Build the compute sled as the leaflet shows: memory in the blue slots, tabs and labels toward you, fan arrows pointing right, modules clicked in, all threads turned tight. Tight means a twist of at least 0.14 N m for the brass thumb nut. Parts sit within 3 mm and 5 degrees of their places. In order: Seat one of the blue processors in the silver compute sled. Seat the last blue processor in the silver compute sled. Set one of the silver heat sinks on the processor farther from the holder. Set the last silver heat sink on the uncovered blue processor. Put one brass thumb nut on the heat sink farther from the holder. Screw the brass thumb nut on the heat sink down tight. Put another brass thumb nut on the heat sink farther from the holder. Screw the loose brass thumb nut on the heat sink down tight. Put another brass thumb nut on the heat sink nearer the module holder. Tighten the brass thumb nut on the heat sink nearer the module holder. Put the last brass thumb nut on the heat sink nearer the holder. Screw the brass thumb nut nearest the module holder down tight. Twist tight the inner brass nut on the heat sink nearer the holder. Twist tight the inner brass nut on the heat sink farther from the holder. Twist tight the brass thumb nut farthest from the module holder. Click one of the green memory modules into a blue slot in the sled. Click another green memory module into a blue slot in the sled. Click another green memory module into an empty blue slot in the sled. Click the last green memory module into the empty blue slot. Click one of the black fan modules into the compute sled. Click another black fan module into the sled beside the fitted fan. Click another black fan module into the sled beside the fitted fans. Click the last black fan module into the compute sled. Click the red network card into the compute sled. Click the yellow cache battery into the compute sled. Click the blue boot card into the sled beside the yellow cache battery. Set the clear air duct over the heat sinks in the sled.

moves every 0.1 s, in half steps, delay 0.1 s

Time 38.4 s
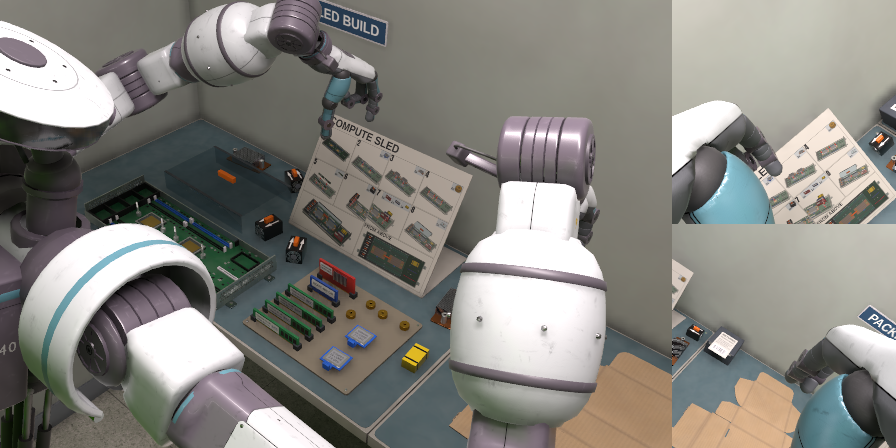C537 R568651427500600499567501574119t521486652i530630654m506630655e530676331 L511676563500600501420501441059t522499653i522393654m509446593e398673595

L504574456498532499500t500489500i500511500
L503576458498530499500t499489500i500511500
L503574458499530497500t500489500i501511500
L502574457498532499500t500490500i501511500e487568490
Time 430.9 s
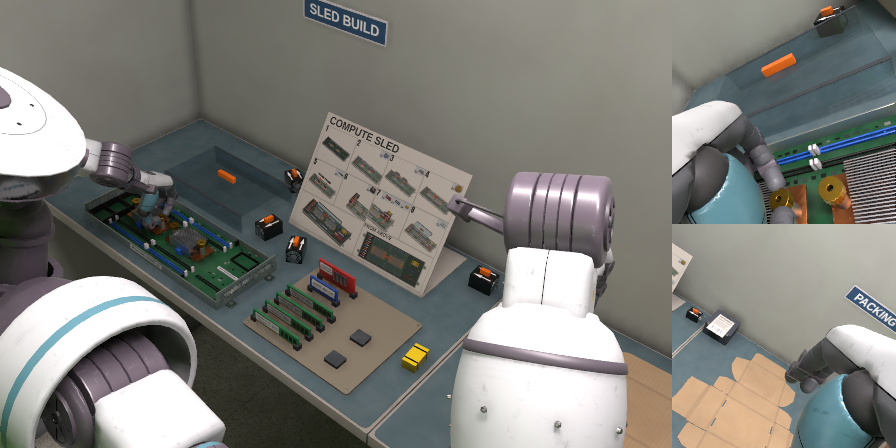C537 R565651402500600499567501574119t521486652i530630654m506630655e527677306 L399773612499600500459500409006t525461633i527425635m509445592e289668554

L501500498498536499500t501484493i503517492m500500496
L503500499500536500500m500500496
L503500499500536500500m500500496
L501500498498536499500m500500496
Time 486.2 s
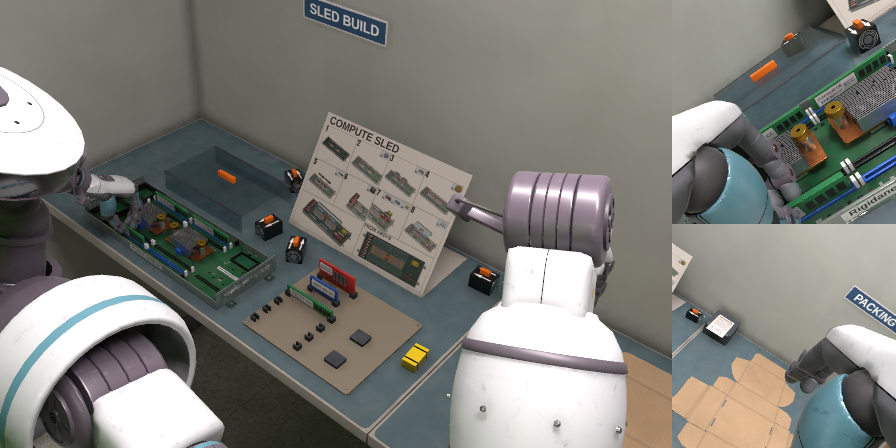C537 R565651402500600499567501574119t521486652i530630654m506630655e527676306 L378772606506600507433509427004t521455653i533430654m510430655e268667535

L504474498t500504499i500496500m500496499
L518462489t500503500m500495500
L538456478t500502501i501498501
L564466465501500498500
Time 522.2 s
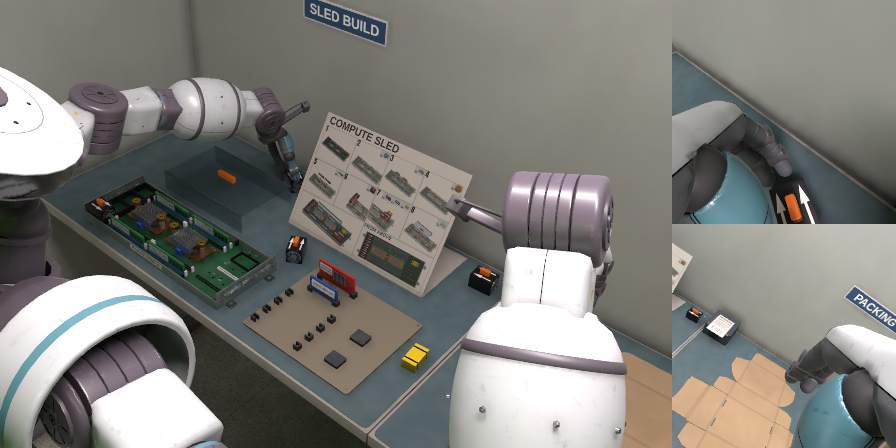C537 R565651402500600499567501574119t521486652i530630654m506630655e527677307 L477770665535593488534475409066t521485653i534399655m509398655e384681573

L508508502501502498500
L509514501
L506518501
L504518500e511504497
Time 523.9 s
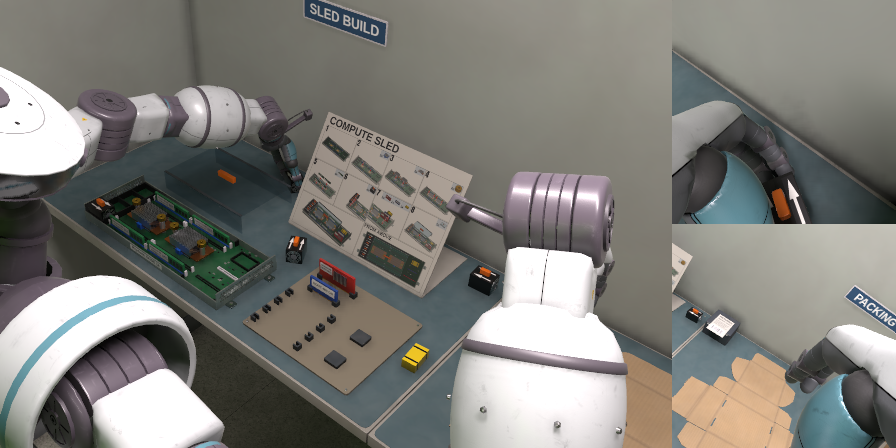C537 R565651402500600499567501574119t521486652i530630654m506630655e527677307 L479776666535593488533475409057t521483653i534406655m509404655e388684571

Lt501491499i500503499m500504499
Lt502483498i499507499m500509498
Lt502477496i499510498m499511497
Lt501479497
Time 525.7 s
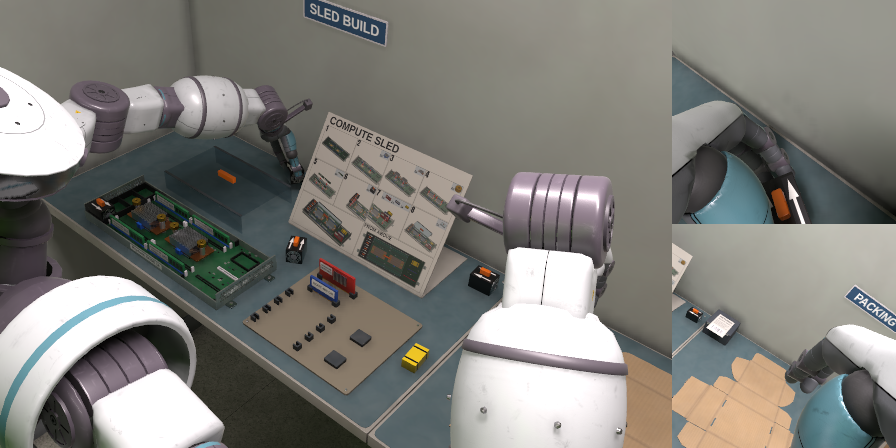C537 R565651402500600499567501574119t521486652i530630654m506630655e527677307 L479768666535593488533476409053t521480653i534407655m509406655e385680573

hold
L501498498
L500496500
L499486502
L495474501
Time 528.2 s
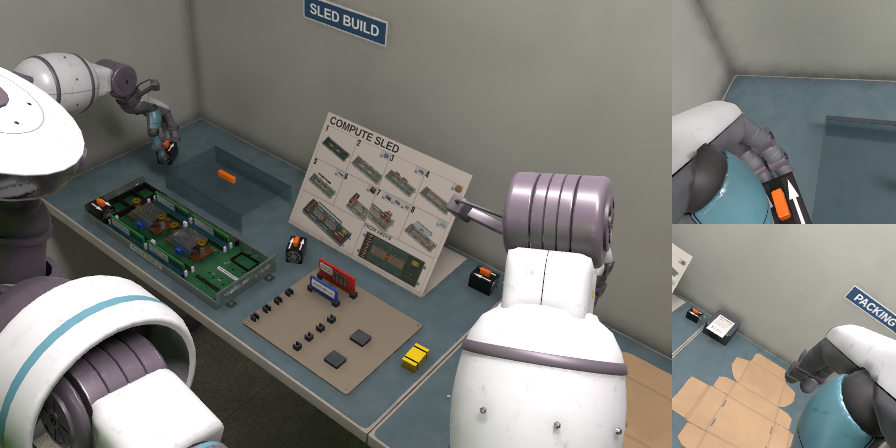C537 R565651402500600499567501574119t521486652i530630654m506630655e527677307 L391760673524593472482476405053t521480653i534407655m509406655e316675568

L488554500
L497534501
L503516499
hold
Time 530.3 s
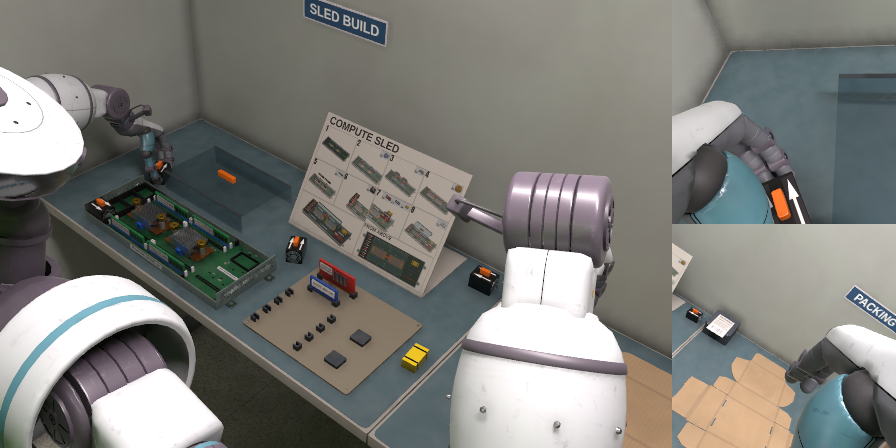C537 R565651402500600499567501574119t521486652i530630654m506630655e527677307 L387776673523594473480478405053t521480653i534408655m509406654e318680568

Lt500493499i500503499m500503499
Lt500501500i500499500m500499500
hold
Li500499500m500499500
Lt500501500i500499500m500499500
Lt500502500i500497500m500497500
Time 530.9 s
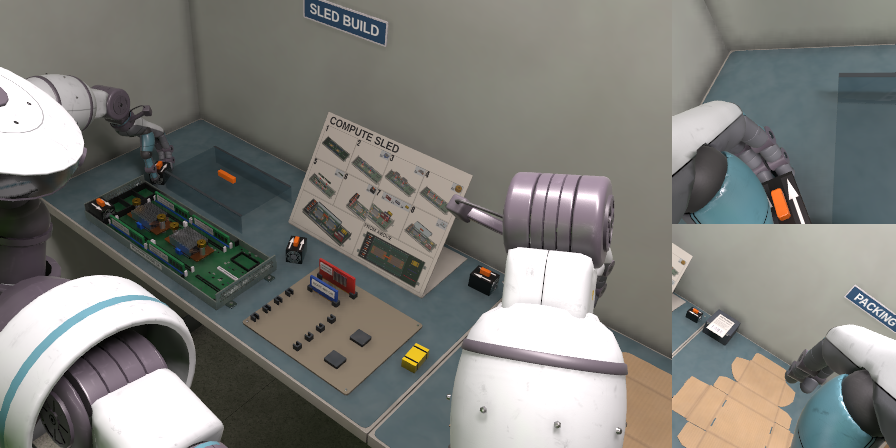C537 R565651402500600499567501574119t521486652i530630654m506630655e527677307 L387776673523594473480478405057t521483653i534405654m509404654e318681568

Lt500504500i500494500m500495500
Lm500494500
Lt501501500
Lm499496500
L499494502t500499500
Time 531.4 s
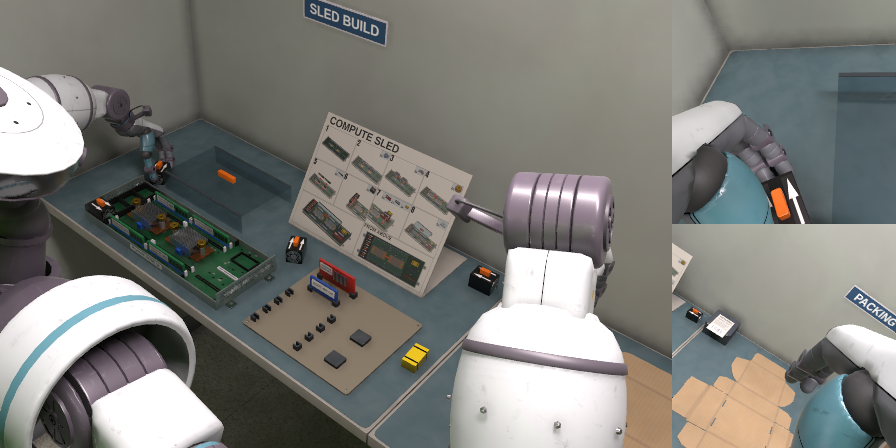C537 R565651402500600499567501574119t521486652i530630654m506630655e527677306 L387776673523594473480478405065t521485653i534400654m509400654e318681568

L499484502t500499500
L500468500m500500501
L501458498m501502500
L501460498
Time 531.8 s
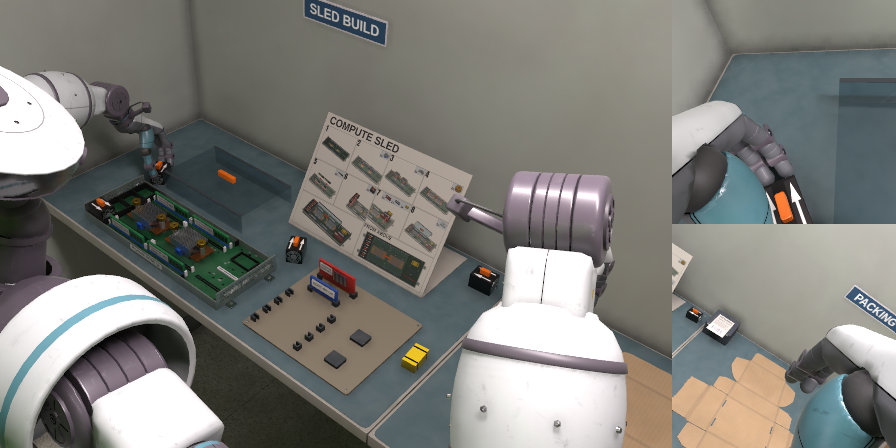C537 R565651402500600499567501574119t521486652i530630654m506630655e527677307 L386771673523594473480478405065t521484653i534400654m509398655e315678567

L500472500
L500488500m500501500
hold
hold
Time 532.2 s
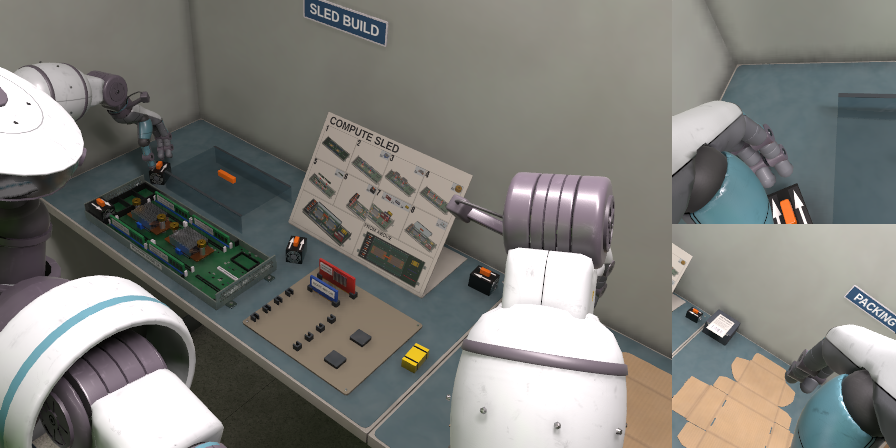C537 R565651402500600499567501574119t521486652i530630654m506630655e527677306 L386766673523594473480478405064t521484653i534400654m509399654e314677567

hold
hold
hold
L500498500502496501500t500497500i500503500m500503500
L501498498502490504500t500493500i500507500m500506500
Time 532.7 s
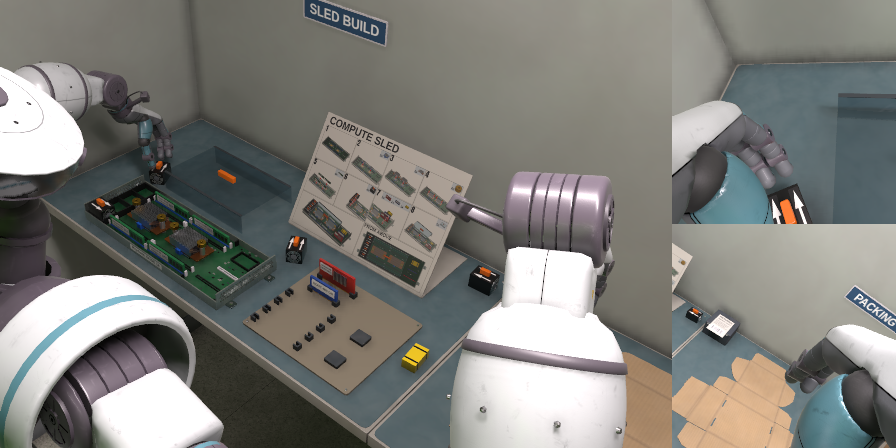C537 R565651402500600499567501574119t521486652i530630654m506630655e527677306 L386766673523594473480478405064t521484653i534400654m509400654e314677567

L501494498502480504500t500490500i500510500m500509500
L499492497504472505500t500489500i500511500m500511500
L500492496504468505500t500490500i500511500m500511500e488478497
L500490496505466507500t500491500i500511500m500511500
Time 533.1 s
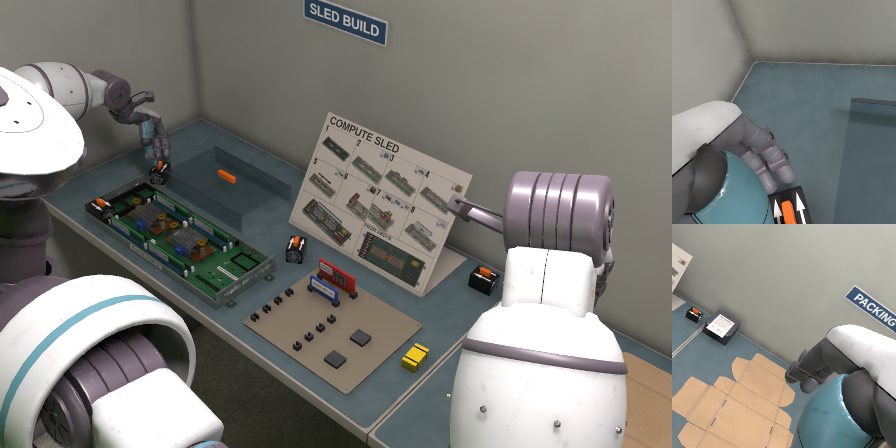C537 R565651402500600499567501574119t521486652i530630654m506630655e527677307 L386765673524595480497480402042t522473653i534412655m509411654e311673566

L500490496505464507500t500491500i500505500m500505500
L502490497505464507500t500497500i500505500m500505500
L502492497502464508500t500497500
L502492497502464508500t500501500i500501500m500501500
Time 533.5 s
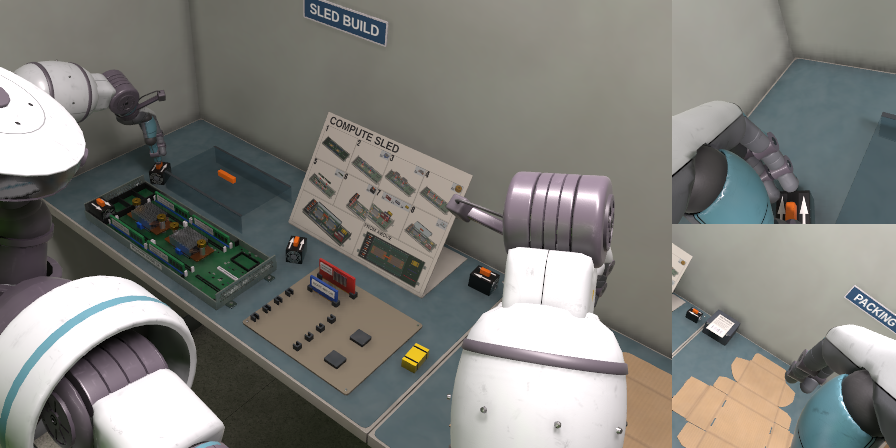C537 R565651402500600499567501574119t521486652i530630654m506630655e527677307 L386763673524596488521483404026t522465653i534419655m509419654e311671566

L502492497501464510500t500494499i499503499m500502499
L502492497501464510500t500499500i500501500m500501500
L505490496499464509500t500498500i500501500e532490512
L505490496499464509500t501492498i499504499m499504499
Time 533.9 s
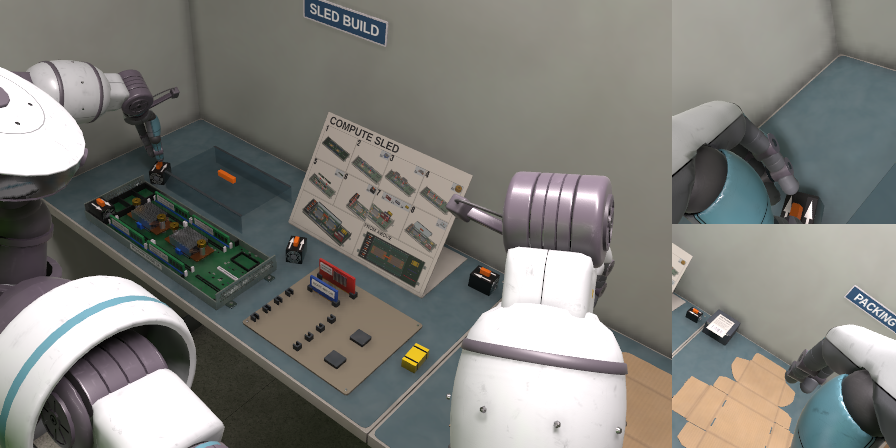C537 R565651402500600499567501574119t521486652i530630654m506630655e527677307 L386761672520598496547487413020t522462653i533423654m509422654e314670568

L504490498499464509500t500499500i500501500m500501500
L502494497498464511500i500499500m500499500
L501492498497464510500t499504501
L504492498497464510500
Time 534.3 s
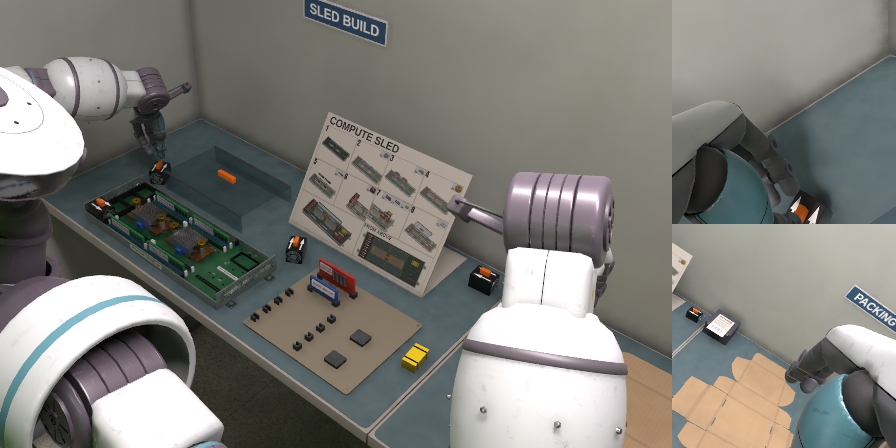C537 R565651402500600499567501574119t521486652i530630654m506630655e527677307 L387759672514599501572491431017t522461653i533423654m509422654e324669571

L504494498497464510500e554496515
L504492498495464509500
L504492498495464509500
L504494498495464509500
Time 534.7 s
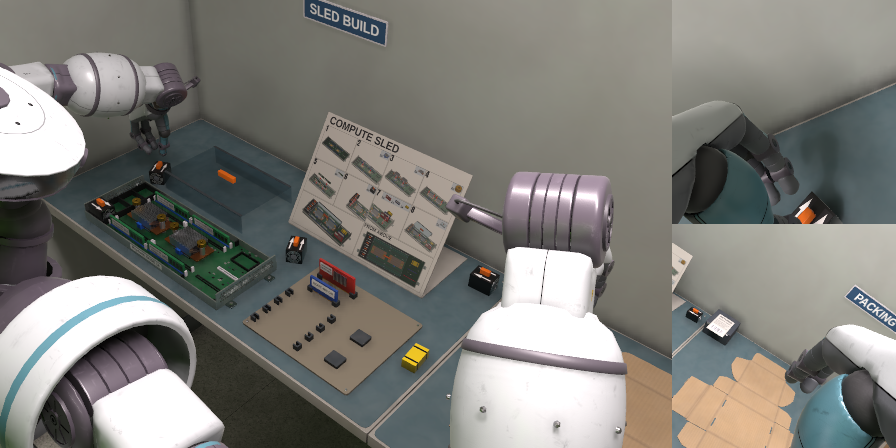C537 R565651402500600499567501574119t521486652i530630654m506630655e527677307 L387757671507600502588494454020t522462653i533422654m509422654e335669574

L504506498494466506500
L503516499494470506500
L500526500497480505500
L501530498498490503500
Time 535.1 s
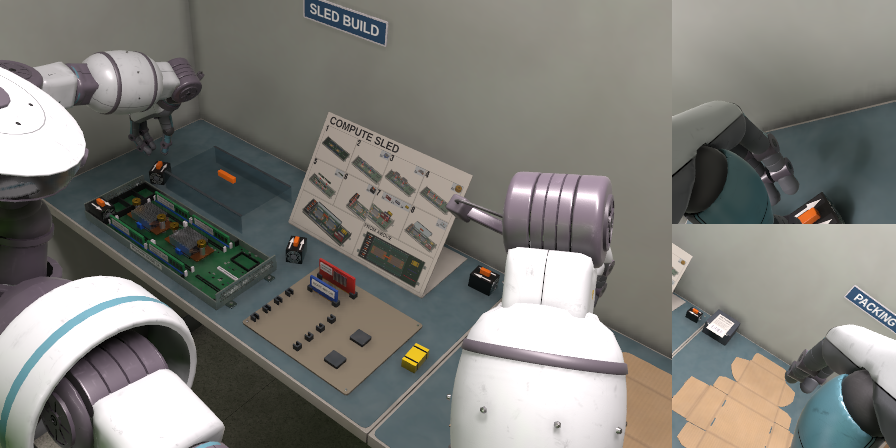C537 R565651402500600499567501574119t521486652i530630654m506630655e527677307 L387759671503600499597497476020t521462653i533422654m509422654e347673576

L500518500
hold
hold
hold
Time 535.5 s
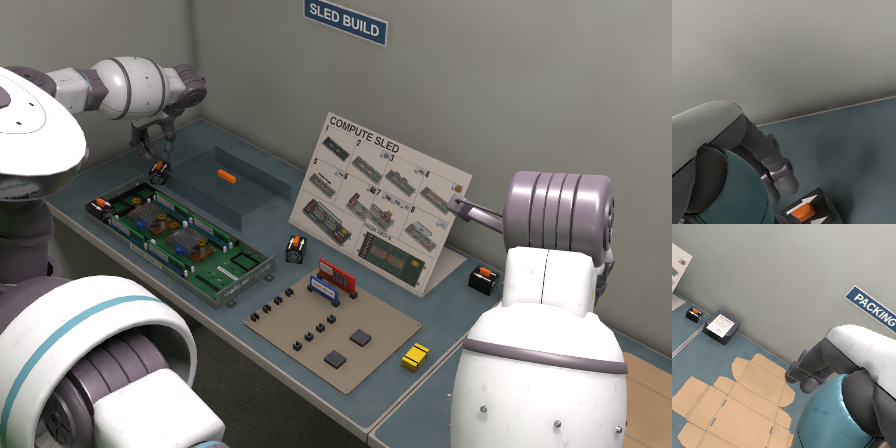C537 R565651402500600499567501574119t521486652i530630654m506630655e527677307 L387762671502600499598498479020t521462653i533422654m509422654e349675576

L499510502
L499520506501500498500
L499526509
L499522506e514506499
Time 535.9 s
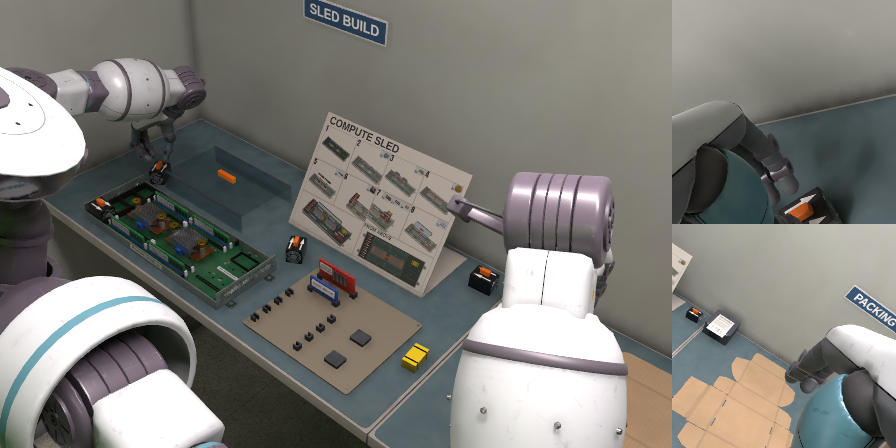C537 R565651402500600499567501574119t521486652i530630654m506630655e527677307 L387764671502600499598497479020t521462653i533422654m509422654e349676576

L501520503
L500514500
L499514497
L500506500
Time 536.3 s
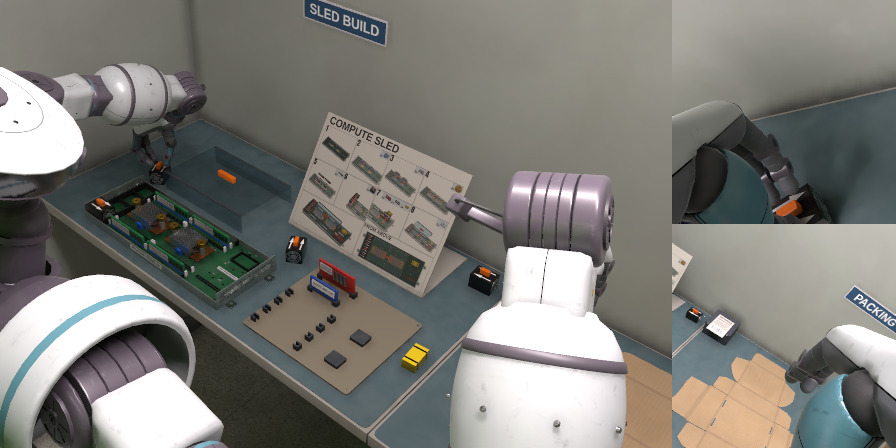C537 R565651402499600499567501574119t521486652i530630654m506630655e527677307 L387769672503600499598497479020t521462653i533422654m509422654e352678575

hold
hold
Lt500498500m500501500
Lt500495500i500503500m500504500
hold
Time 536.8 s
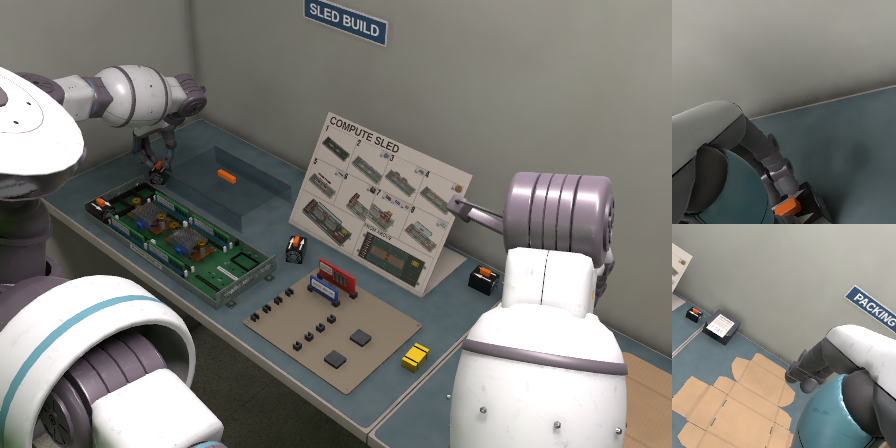C537 R565651402500600499567501574119t521486652i530630654m506630655e527677307 L387769672503600500598497479017t522460653i533423654m509423654e352678575

L500500500t500496500i500503500m500504500
Lt500496500i500504500m500504500
Lt500496500i500504500m500504500
Lt500501500i500504500m500504500
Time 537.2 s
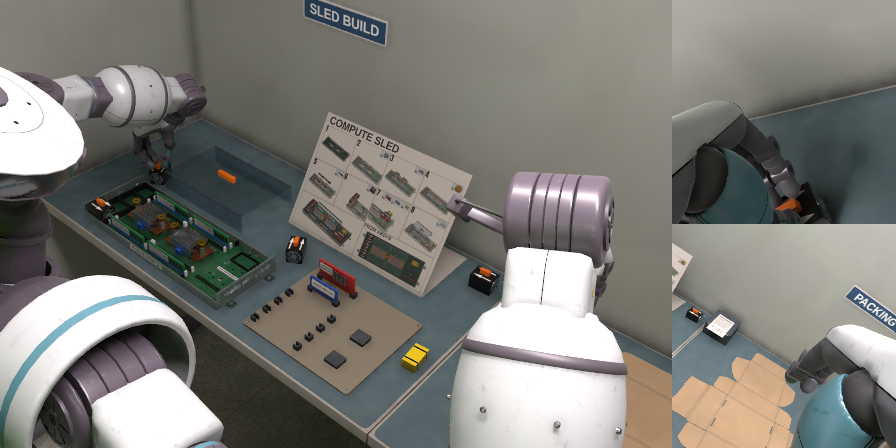C537 R565651402500600499567501574119t521486652i530630654m506630655e527677307 L387769672503600499598497479009t522457653i534426654m509427654e352678575

Li500504500m500499500
Lt500497499i499500500m500501500
Lt501490497i499501499m500503498
Lt501486496i499504498m499506497
Lt501486496i499507498m499507497
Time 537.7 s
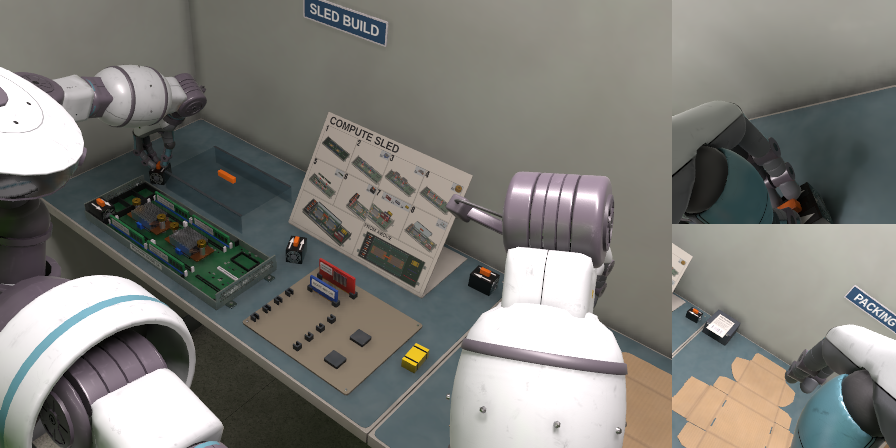C537 R565651402500600499567501574119t521486652i530630654m506630655e527677307 L387769672503600499598497479006t522455653i533428654m509429654e352678575

hold
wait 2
L500494500
L500486500
L500474500
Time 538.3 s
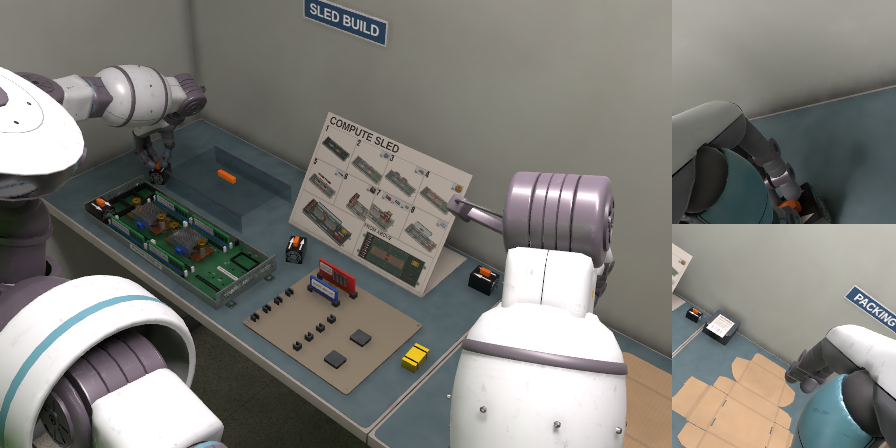C537 R565651402500600499567501574119t521486652i530630654m506630655e527677306 L387769672503600499598497479005t521455653i533429654m509429654e351678575

L500468500
L500470500
L500480500498500499500
L500490500
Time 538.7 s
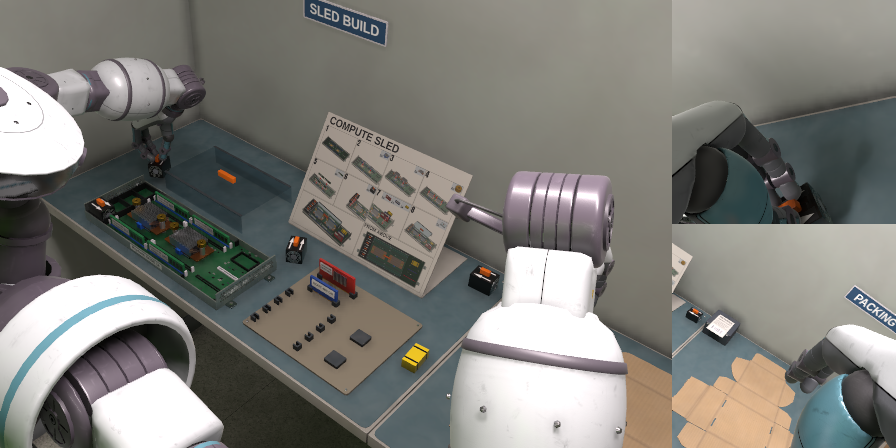C537 R565651402500600499567501574119t521486652i530630654m506630655e527677306 L387762672503600499598497479005t521455653i533429654m509429654e349675576

hold
hold
hold
L500484500
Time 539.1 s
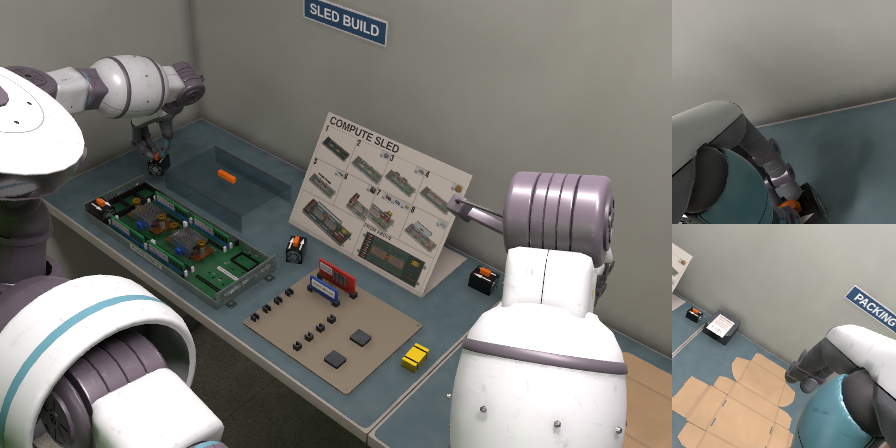C537 R565651402500600499567501574119t521486652i530630654m506630655e527677307 L387762672503600499598497479005t521455653i533429654m509429654e349674576

L499468497500504500500
L494458490500516500500
L489462482500526500500e435464492
L488472477500532500500
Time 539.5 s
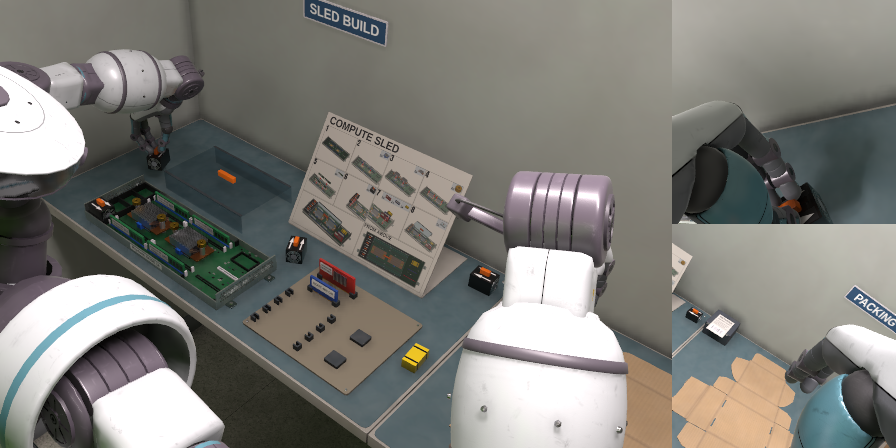C537 R565651402499600499567501574119t521486652i530630654m506630655e527677307 L386756671503600499596497474005t521455653i533429654m509429654e345671575

L486482476500536500500
L486494476498536499500
L488496477498536499500
L489498475500538500500
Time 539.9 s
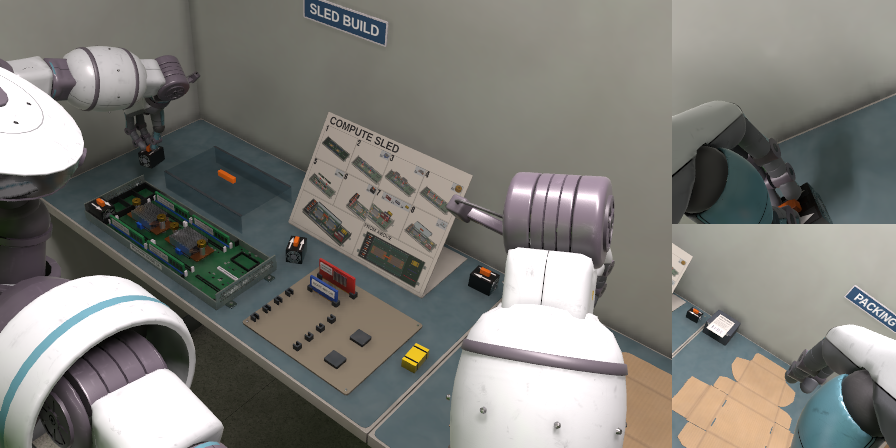C537 R565651402499600499567501574119t521486652i530630654m506630655e527677307 L383752666502600498586497450005t521455653i533429655m509429654e329666573

L486496476500538500500
L486496476498536499500
L488496477499536497500
L489498475499536497500e442492476
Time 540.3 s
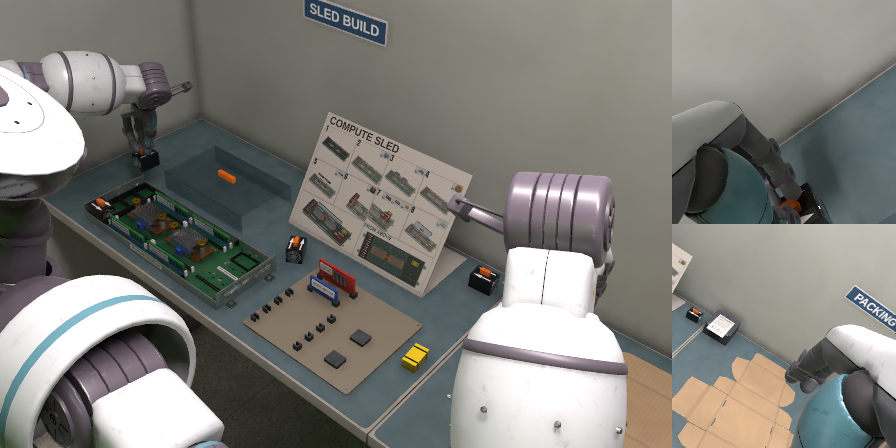C537 R565651402499600499567501574119t521486652i530630654m506630655e527677307 L381751660501600497566497425005t522455653i533429654m509429654e312666567

L486496476500536500500
L488496477500536500500
L488498477499536497500
L486498476499536497500
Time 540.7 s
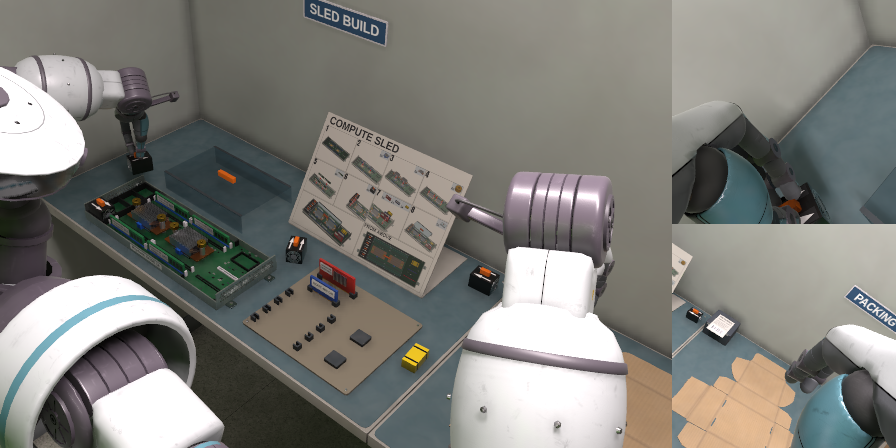C537 R565651402499600499567501574119t521486652i530630654m506630655e527677307 L378750655500600498543498410005t521455653i533429655m509429654e300665561

L486496476500536500500
L488496477500536500500t500488496
L488496477499538497500
L487496474499538497500
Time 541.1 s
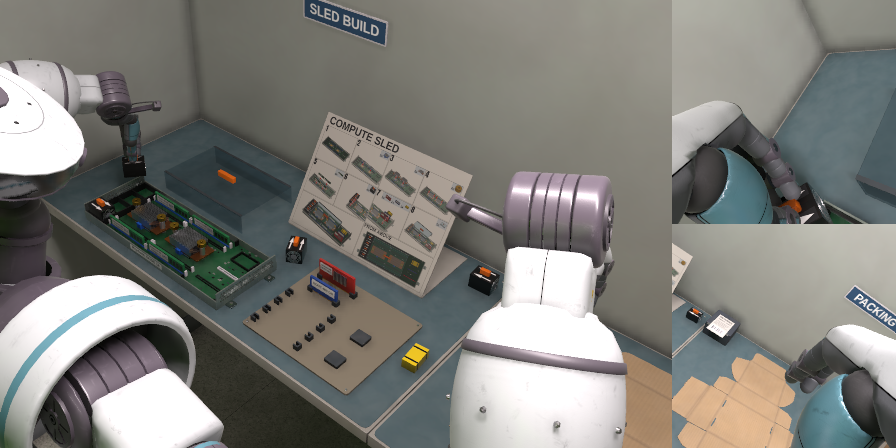C537 R565651402500600499567501574119t521486652i530630654m506630655e527677307 L375750650500600498517498401005t521455653i533429654m509429654e290666555

L486496476500536500500
L488498477500536500500
L488498477498536499500
L486496476499536497500
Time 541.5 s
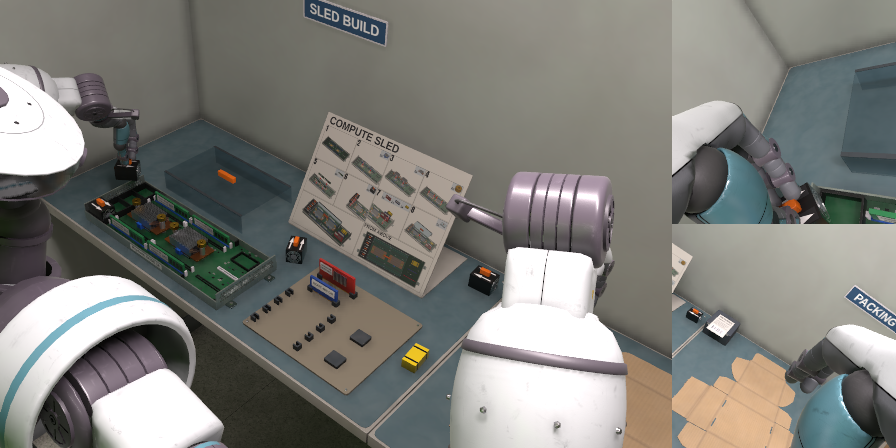C537 R565651402500600499567501574119t521486652i530630654m506630655e527677307 L373749645499600498492498400005t521455653i533429654m509429654e283666550

L486496476499536497500
L486496476498536499500
L488496477498536499500
L488498477500536500500
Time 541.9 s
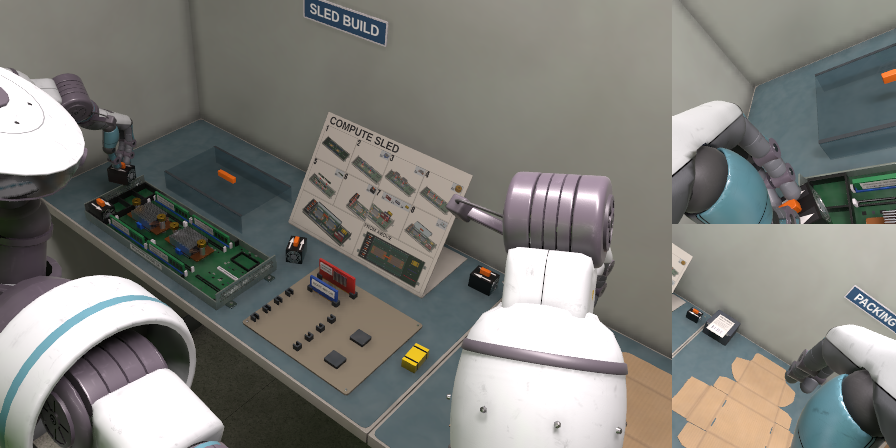C537 R565651402500600499567501574119t521486652i530630654m506630655e527677307 L370748640499600498465498406005t521455653i533429654m509429654e276667543

L488502477500536500500
L489510480498534499500
L489518482498530499500
L492528486498520499500
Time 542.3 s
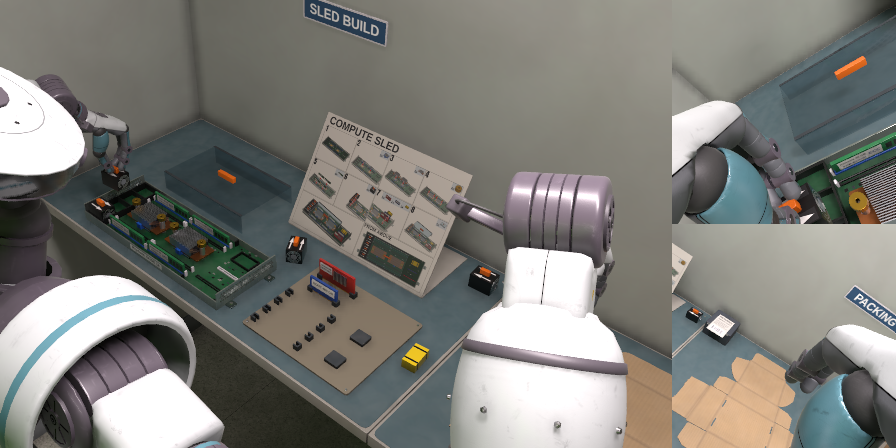C537 R565651402500600499567501574119t521486652i530630654m506630655e527677307 L368749635498600499441498419005t521455653i533429654m509429654e272667539

L495532493498510499500
L499520497
hold
hold
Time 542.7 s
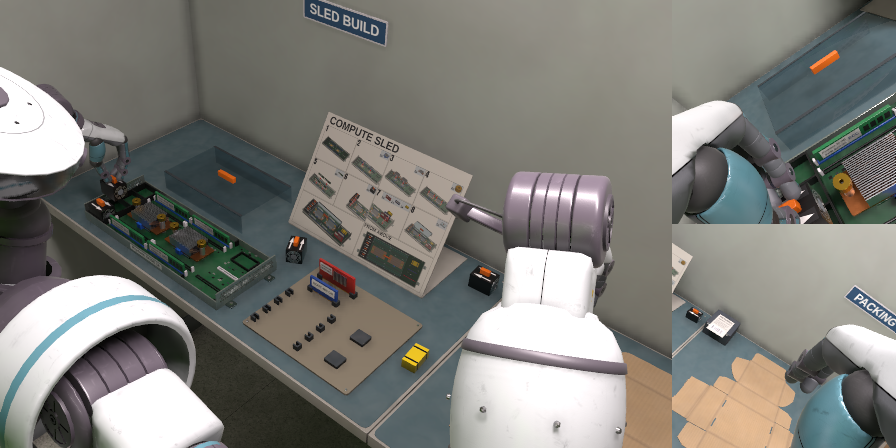C537 R565651402500600499567501574119t521486652i530630654m506630655e527677307 L367755633498600498433497426005t521455653i533429654m509429654e272667539

hold
hold
hold
L498504499502500497500
L497508498503500495500
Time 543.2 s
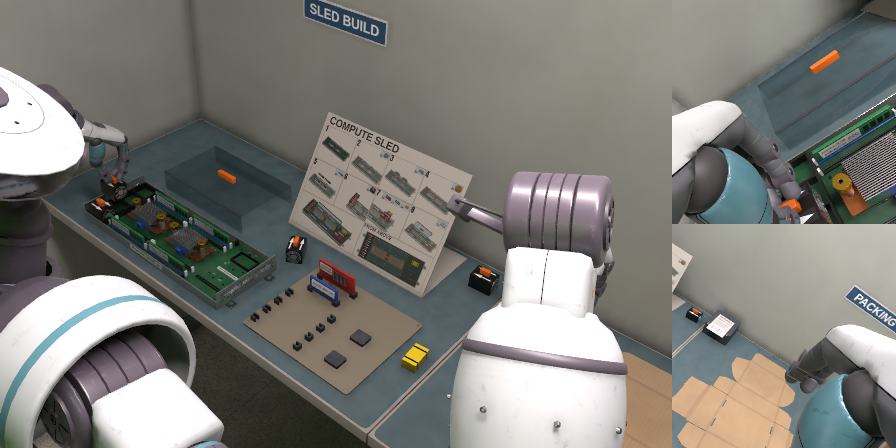C537 R565651402500600499567501574119t521486652i530630654m506630655e527677307 L367755633499600498433498425005t521455653i533429654m509429654e272667539

L495510497
L498510499501500498500
L500512500
L502512501
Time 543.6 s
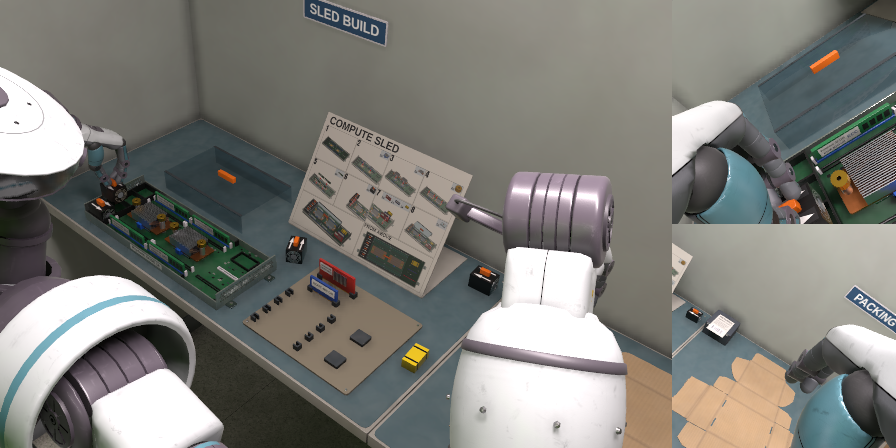C537 R565651402500600499567501574119t521486652i530630654m506630655e527677307 L366757633501600499433500425005t521455653i533429654m509429654e271667538

L502510501
L500510500
L498510499
L500510500
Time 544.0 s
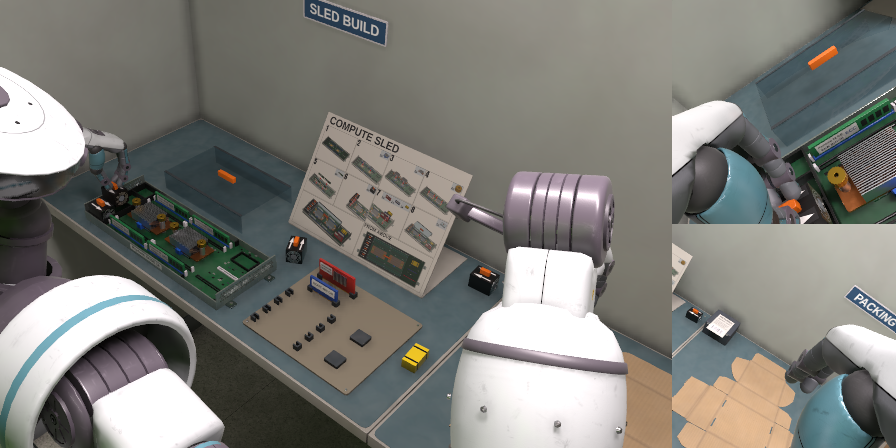C537 R565651402500600499567501574119t521486652i530630654m506630655e527677307 L366760633501600500433500425005t521455653i533429654m509429654e272667539

L500510500
L500510500
L500508500
L500506500
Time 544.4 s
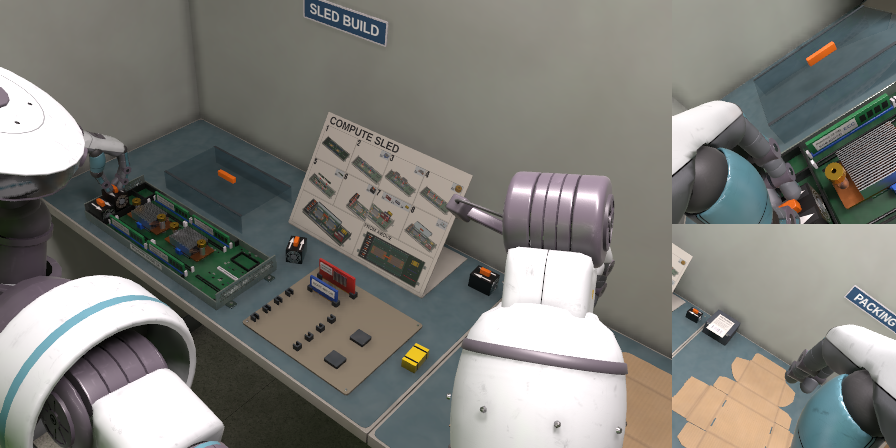C537 R565651402500600499567501574119t521486652i530630654m506630655e527677307 L366762633501600499433500425005t521455653i533429654m509429654e272667539

L500506500
L500508500
L500508500
L500506500
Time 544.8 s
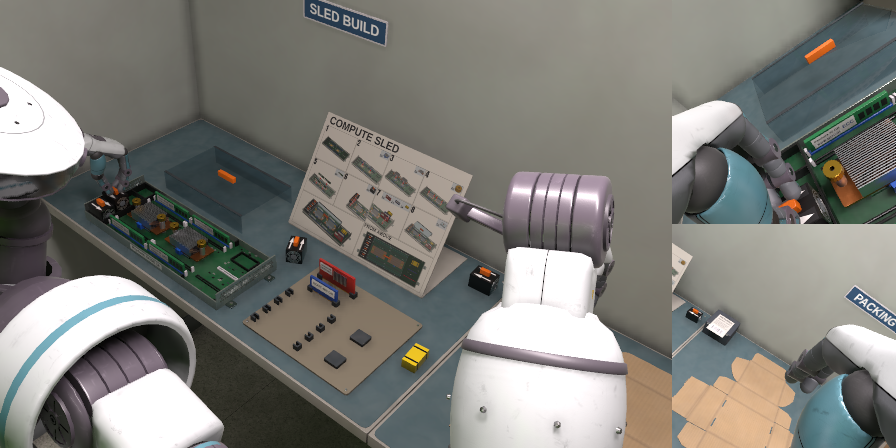C537 R565651402500600499567501574119t521486652i530630654m506630655e527677307 L366764633501600500433500425005t521455653i533429654m509429654e273668540

hold
hold
L500510500
L500514500
L498516499
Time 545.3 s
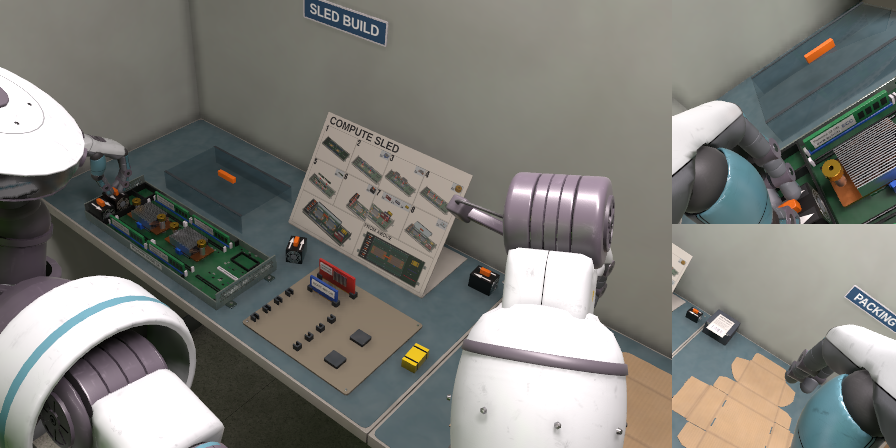C537 R565651402500600499567501574119t521486652i530630654m506630655e527677307 L366764633501600500433500425005t521455653i533429654m509429654e273668540

L499520502
L499518502
L497520501
L497526501
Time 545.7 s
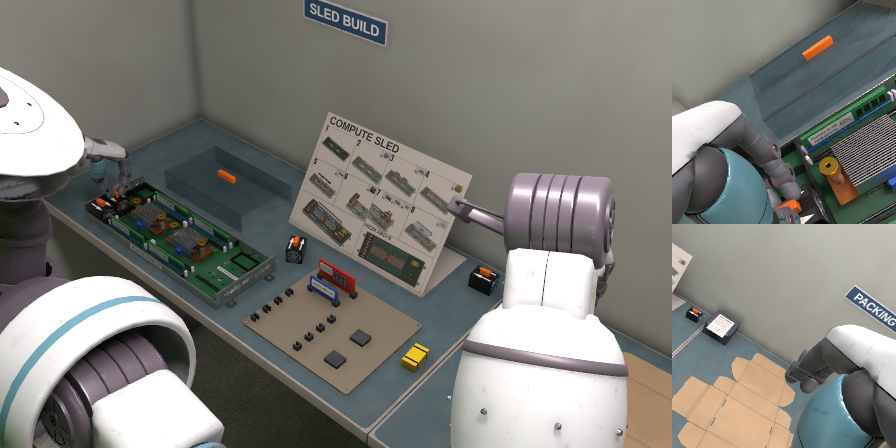C537 R565651402500600499567501574119t521486652i530630654m506630655e527677307 L366766633501600500433501425005t521455653i533430654m509430654e273668540

L496530502
L496532502t502486496i500504498m500505498
L497530501
L497536501
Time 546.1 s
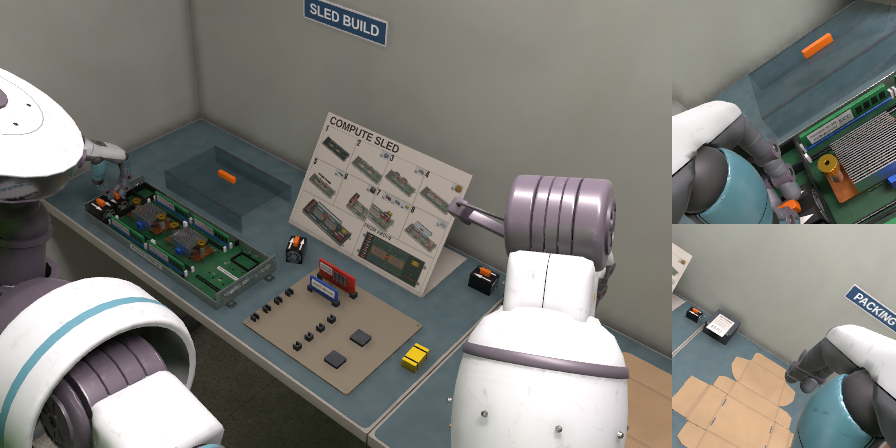C537 R565651401499600499567501574119t521486652i530630654m506630655e527677307 L366767633501600500434501425005t521455653i533429654m509429654e274668541

L500540500
hold
L497540501
hold
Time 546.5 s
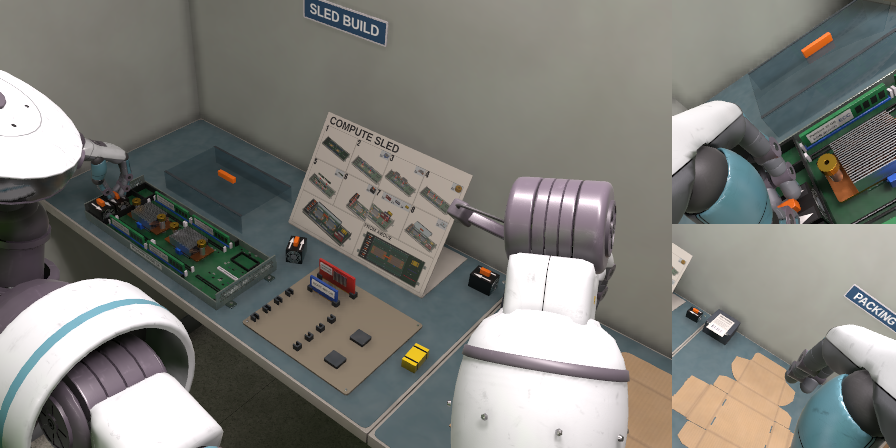C537 R565651401499600499567501574119t521486652i530630654m506630655e527677307 L366767633501600499434500425005t521454652i534429654m509429654e274668541

hold
L497534501
L499526502
L500520500
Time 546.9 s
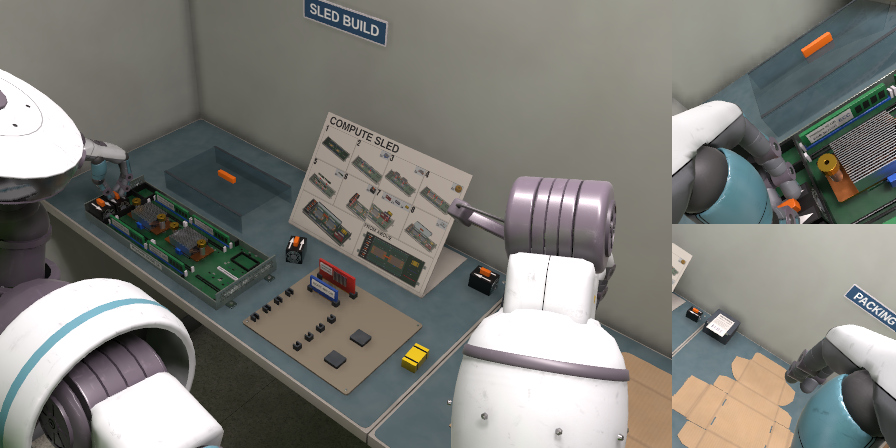C537 R565651401499600499567501574119t521486652i530630654m506630655e527677307 L366767633501600499433500425005t521454652i534429654m509429654e274668541

L500512500501500498500
L500504500
L500498500
hold
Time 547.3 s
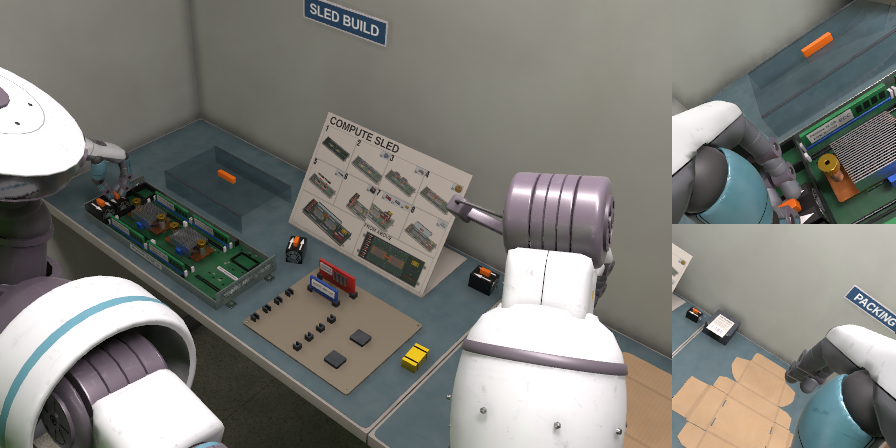C537 R565651402500600499567501574119t521486652i530630654m506630655e527677307 L366767633501600499433500425005t522454653i534429654m509429654e274668541

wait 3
L500500500t501490497i499504499m500505498
L500502500t500497499i500501499m500502499
Lt500501500i500499500m500499500
hold
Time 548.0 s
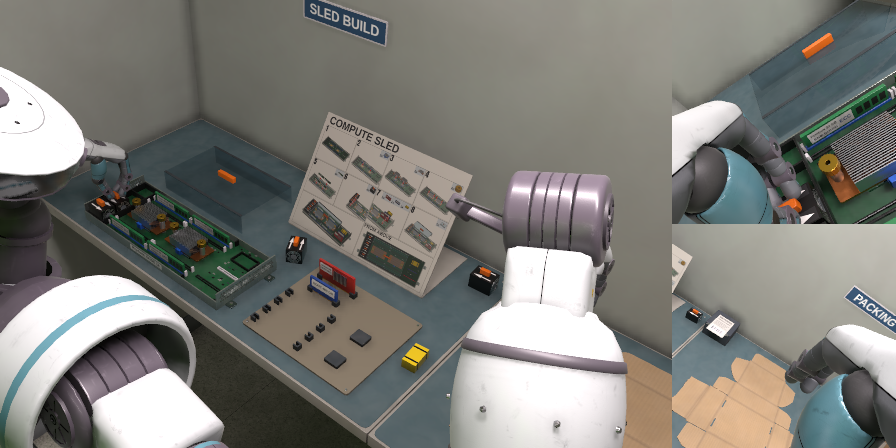C537 R565651402500600499567501574119t521486652i530630654m506630655e527677307 L366767633501600500433501425006t522455653i534428654m509428654e273668540

L500500500i500499500m500499500
L500496500t500501500i500499500m500499500
L500484500t500503500i500497500m500497500
L502472497500498500500t500506500i500495500m500495500
L516460493500492500500t500505500i500496500
